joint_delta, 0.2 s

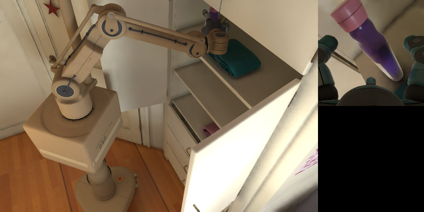R joints -24 41 111 79 85 61, 560 464 1543, -31 93 -19, 53 0 -85, 114, tips 0 -68 120, 58 33 120, -59 34 120. Torso joints 431. Camera 680 -637 2171, -22 63 -74, 95 32 -1

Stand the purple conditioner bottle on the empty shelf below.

R481504503499481504487t500508500i493496500m507496500
